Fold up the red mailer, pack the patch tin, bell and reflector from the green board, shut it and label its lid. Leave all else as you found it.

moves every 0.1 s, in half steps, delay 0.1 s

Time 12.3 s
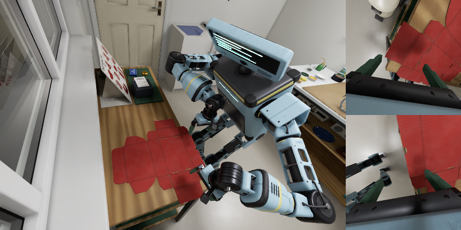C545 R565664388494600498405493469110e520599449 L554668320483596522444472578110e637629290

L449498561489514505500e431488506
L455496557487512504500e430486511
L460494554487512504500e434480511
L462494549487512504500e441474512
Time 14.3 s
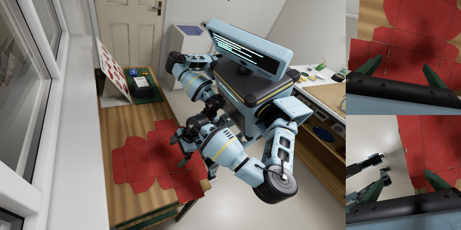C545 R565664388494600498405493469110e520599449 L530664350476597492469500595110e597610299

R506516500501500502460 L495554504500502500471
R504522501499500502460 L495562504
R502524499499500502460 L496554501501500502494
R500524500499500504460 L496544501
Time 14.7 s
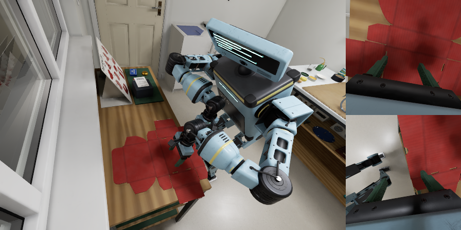C545 R565668388492600498405492470074e520602448 L529675351476597492470500595080e597617300

R500526500497500505460 L498538501
R500526500497500505460 L500534500e499510502
R500526500499500504462 L500530500
R500528500499500504500 L500524500
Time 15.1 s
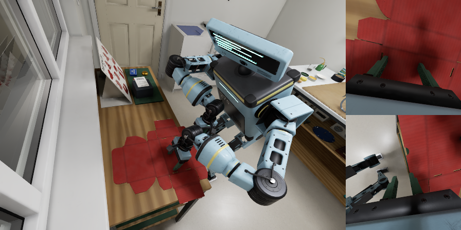C545 R565673388489599496405489470024e521603447 L528681351475596492470500595080e596619301

R498530499499500504500e505506490
R498532499499500504500
R498532499499500504500
R498534499499500502500
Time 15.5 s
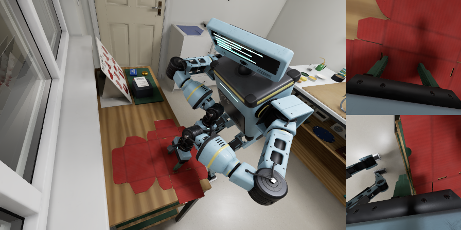C545 R566679388485599496406485470000e522606445 L528681351474596492470499595080e597619300

R498532499499500502500
R498520501499500502500
hold
hold
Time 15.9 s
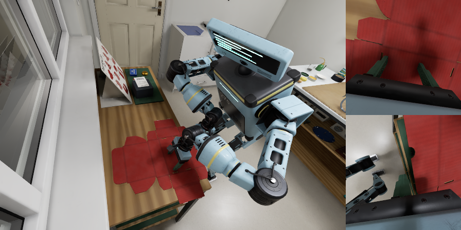C545 R566686388483598495406482470000e522609444 L528681351474596492470499595080e597619300

hold
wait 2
R495500497
hold
hold
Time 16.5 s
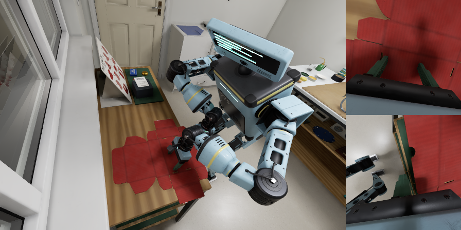C545 R565686388483598495406482470000e522609444 L528681351474596492470499595080e597619300

hold
R482500495499500502500 L500522500
R468498491498500507500 L500520500
R472486492
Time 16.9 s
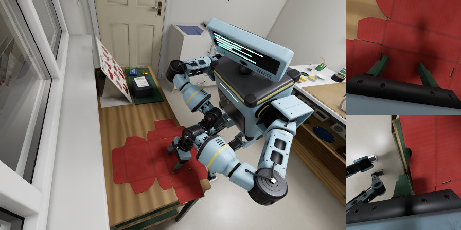C545 R563685387481598494407480470000e522609444 L528681351474596492470499595080e597619300

R482472495
R479460494499500502500
R472452490497500503500e494464514
R459450483494498502500e492462521
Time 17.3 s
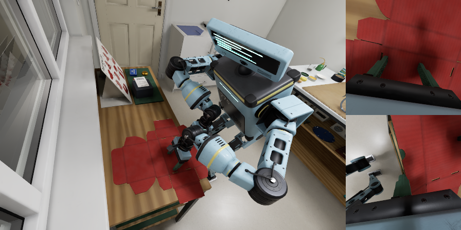C545 R559679387480598494407479470000e521605446 L528681351474596492470499595080e596619300

R450454480489498499500
R444466479481498491500
R446482481474496483500
R447496483471494480500
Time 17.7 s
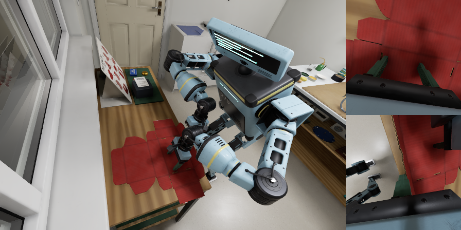C545 R550670383485597483407480470000e517600454 L528681351474596492469499595080e596619301

R450508486471494480500
R448524486477498478500
R450538488487500477500
R462550491496500480500
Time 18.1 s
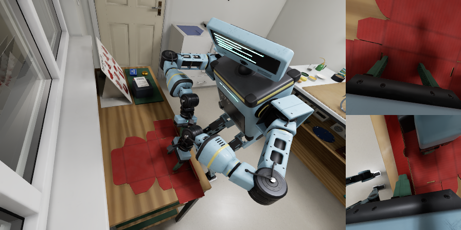C545 R539672379505593463405492469000e511611472 L528681351474596492469499595080e596619301

R475552495502500485500
R480548498504502493500
hold
R485542498
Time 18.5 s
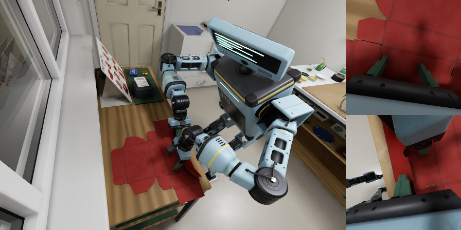C545 R537674379512592463405499468000e511615474 L528681351473596492469499595080e597619301

hold
hold
hold
hold
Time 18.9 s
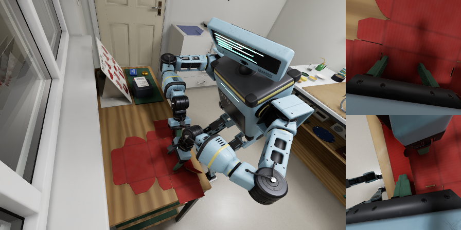C545 R536675379512592463405499469000e511615473 L528681351473596492469499595080e596619301

hold
hold
hold
hold
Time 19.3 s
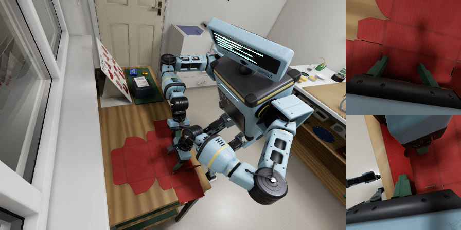C545 R536676378511592463405499469000e511616473 L528681351473596492469499595080e596619301

R508490506503500511500e500472492
R527456513505502524500e501442483
R544440522510502520500e503434482
R548442527513502509526
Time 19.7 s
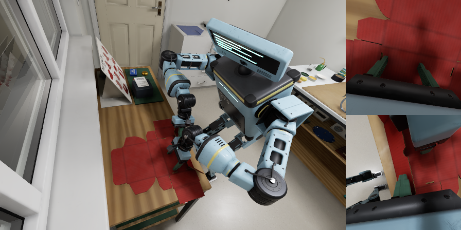C545 R542668382500594467405489470000e511606470 L528681351474596492469499595080e596619301

R531470507503500497500
R513504481493498490500 L502514501
R501536481493498492500 L502486501
R497550490497500497474 L499454498503500497497
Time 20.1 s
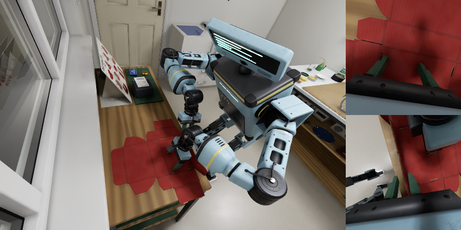C545 R546666381503594466405492469026e512605470 L528681351474596492469500595080e596619301

R500536500 L480440483514498504500
L464452465525498507500
L452468452532498509500e532494482
L448476451534496511496
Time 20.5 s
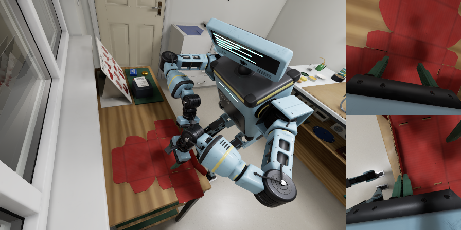C545 R546672380504594465405493470003e511610469 L521670344471595508468483593077e602616297

L445476450535496512500
R498498501 L448478451535498512500
R494484502501500498500 L448482453535498512500
R489468505500498494500 L448484459535498512497
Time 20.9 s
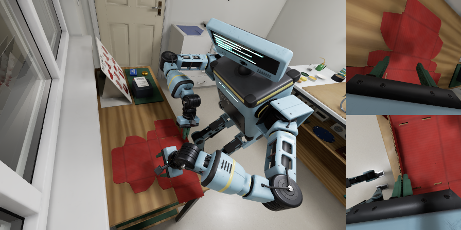C545 R545671381504594466405493469002e511610470 L511665335463588529469459586073e605618296

R479464515500498494500 L450488465535498512500
R471468521503498495500e495480531 L453492468535500512500
R470470524503496495500e495482533 L454496472535502512500
R468472524501496496500e496490535 L456498471535502512500
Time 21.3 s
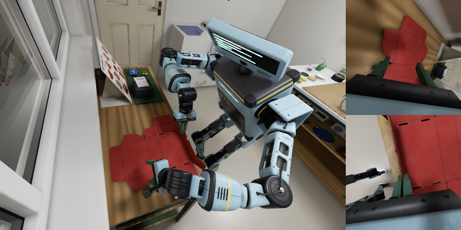C545 R540663385509594467406498467002e510606476 L499663326455571554474432569070e600625299

R468472526501496496500e496492537 L455498474535502512500
R468472526501496496500e498490534 L458498477533500511500
R468472524501498496500 L475500487519500507500
R470474524503498497500
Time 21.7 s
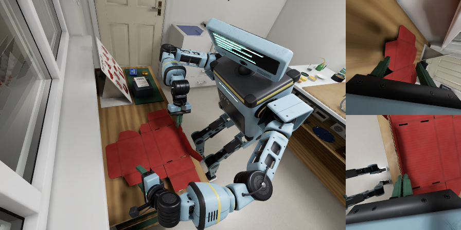C545 R533657390513594468407501464002e510604482 L491663321451555568480417552070e592629305

R482482516501498498500
hold
hold
hold
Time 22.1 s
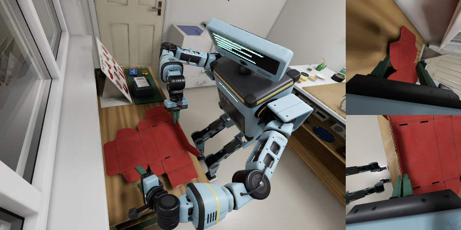C545 R530654392514594469407502463002e510603486 L490663321451554568480417552070e591630306

hold
hold
R502500499
hold
R502500499
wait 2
L497532505
L493560512
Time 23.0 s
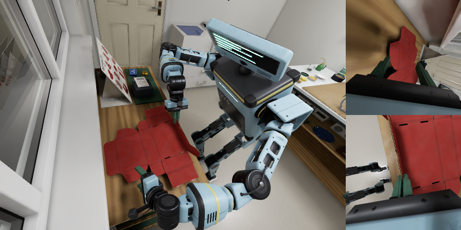C545 R530654392514594469407502464002e510603486 L490663321451555568480417552070e591630306

L486552531
R500504500 L482526545
R503522503499500502500 L481510554e490504509
R507544504498500507500 L480504550
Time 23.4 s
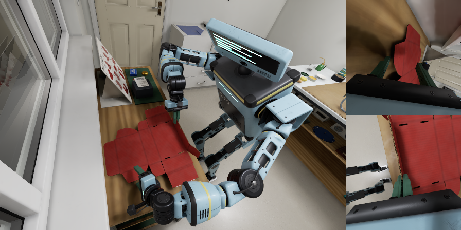C545 R530655392514594468407502464002e510604486 L487673329451554568480417552070e588635310

R507552502496498507500 L487500533
R508552500496496507500
R509554502496498507500
R509548502498498507517e499516498
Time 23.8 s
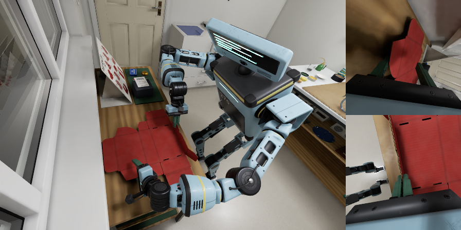C545 R531665393509594467407496465002e509608487 L485673334451555568480417552070e588635311

R505530503
R502510501500496500500
hold
R498502499500498500540
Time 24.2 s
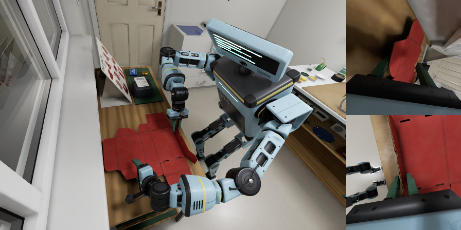C545 R533672393506594465407493464019e509611486 L485673335451554568480417552070e588635311

R479512487503500495540
R465524475505500490540
R468528476503500491537
R478526484503500495524
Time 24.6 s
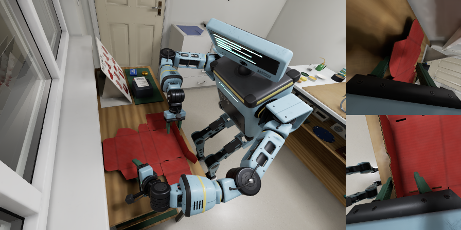C545 R529675390510594467407497463062e509613484 L485673335451554568480417552070e588635311

R489528493501500498500
R496530499
R498522501
hold
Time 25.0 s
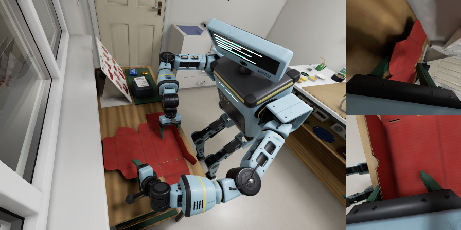C545 R526679388512594468407499463086e510617482 L485673334451554568480417552070e588635311

hold
hold
hold
L493492519498512507490
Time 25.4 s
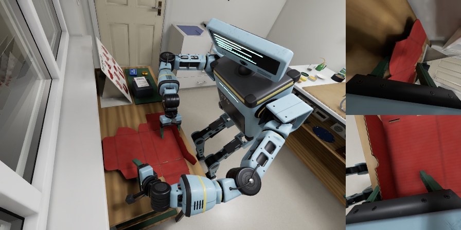C545 R526680388511594467407498463086e510617482 L485673335451554568480417552070e588635311

L491486534496526514483
L495484539495530518500
L505486536498528521495
L512484528501524523500
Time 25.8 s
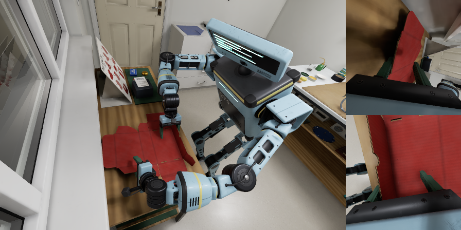C545 R525680388510594467407497464086e510616482 L485670340457552574499418557049e583635315

L520486523503524524496
L523486522506524525500
L525488520506524527495
L527490519504522528500
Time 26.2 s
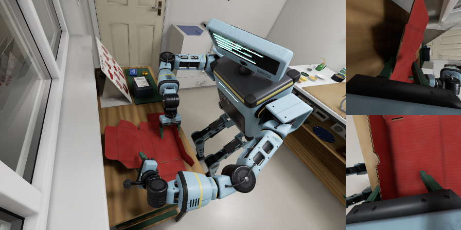C545 R525680388510594467407497464086e510616482 L488667344461545581521419555046e585637314

L530492518502522527494e518512490
L531494514500520527500
L531496512498520530494
L528498510498518530500
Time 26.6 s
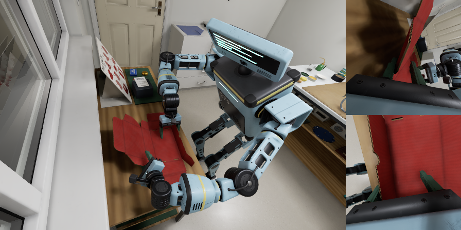C545 R525680388510594467407497464086e510616482 L495665347466536587549428549031e590641312

L526498511496516528494
L526500509492516530500
L523500506490516530492
L518500505492516528500
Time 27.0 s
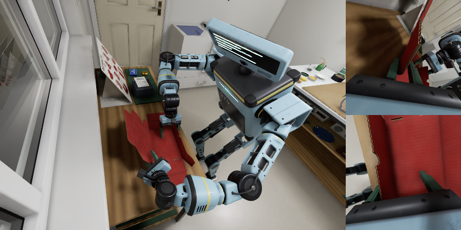C545 R525680388510594467407497464086e510616482 L500664348468533589567442545025e594644311

L516500504493520525491
L511502501496526522500
L506504500496528516500
L502504499498518507500
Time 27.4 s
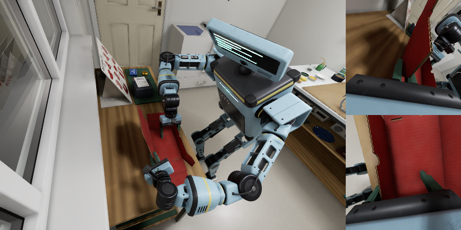C545 R525680388510594467407497464086e510616482 L503664349477531592585461535008e590643313

hold
hold
L502502499500500500495
hold
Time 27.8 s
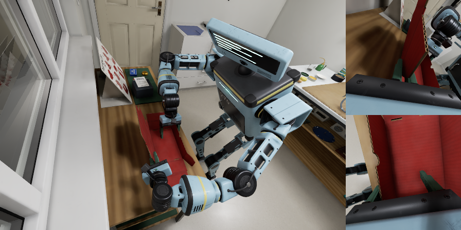C545 R525680388510594467407497464086e510616482 L503664349481532593588463531008e589643314

hold
hold
L501502502500502500500
L509500503495502512500e521502485
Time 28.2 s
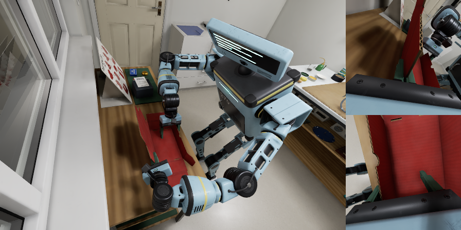C545 R525680388510594467407497464086e510616482 L504664349481532593588464531003e589643314

L519498507491500526500e543510470
L524498510488500531500
L526500511487502533500
L526504511487502533500
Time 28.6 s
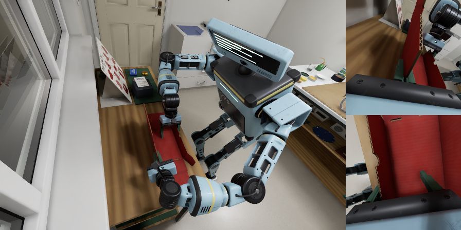C545 R525680388510594467407497464086e510616482 L507663350474533591593484533003e597645309

L522508510488500529500
L515508508491500517500
L506508505495502504500
hold
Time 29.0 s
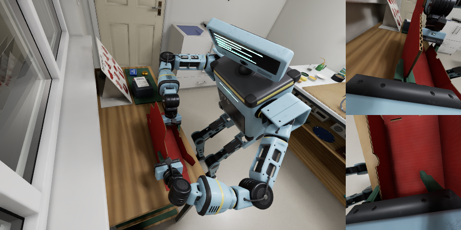C545 R525680388510594467407497464086e510616482 L511663351468532589594504533003e606649306

hold
R513478517492506494487 L499512504
R525440534486512494460e496474564 L499516504
R531414541489510497500e498458563
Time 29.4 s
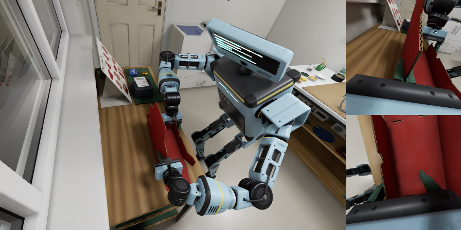C545 R527676390510592463406497467075e510616485 L511663351468533589594504533003e605649306

R540420542495504497460e501458552
R550456554498500499470e503474553
R556498569499500498481e508496554
R542538571
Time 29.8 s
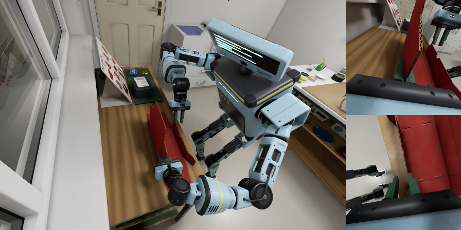C545 R537663402510591459405497470020e510608498 L511663351468533589594504532003e605649306

R520560567
R488552556
R459534544
R443516519
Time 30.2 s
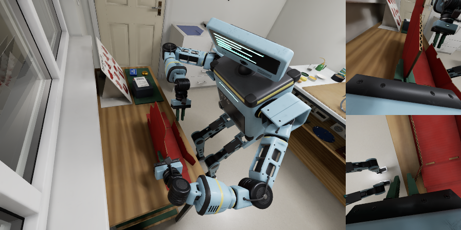C545 R538673415510590458405497470020e513614511 L511663351468533589594505532003e605649306

R440506495502500499516
R450502471e491492476
R461504455500500500525
R481502443
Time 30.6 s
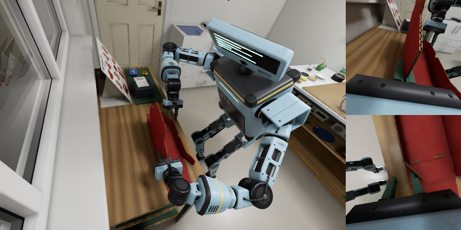C545 R527675413511591459405498470043e513614513 L511663351468533589594505533003e605649306

R500500437501500502491
R510500443
R515500452500500500479
R514500464
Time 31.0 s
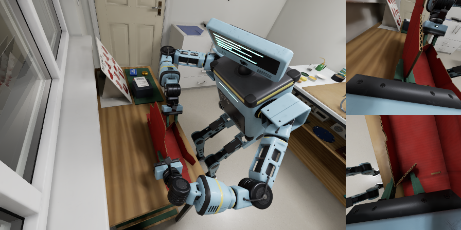C545 R527675400510591459405497470023e510615498 L511663351468533589595504532003e605649306

R515500475498500501490e497494476
R512500486498500501485
R508500491
hold
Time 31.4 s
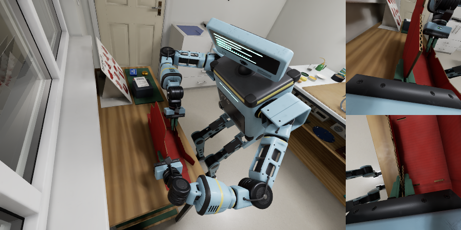C545 R530675397510591459405497470008e510614494 L511663351468533589595505532003e605649306

hold
R501500496500498500497
hold
hold
R501500496498498501510
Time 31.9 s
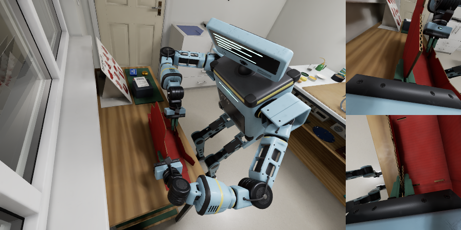C545 R531675396510591459404498471008e510614494 L511663351468533589595505532003e605649306

hold
hold
hold
R490490509500498500523
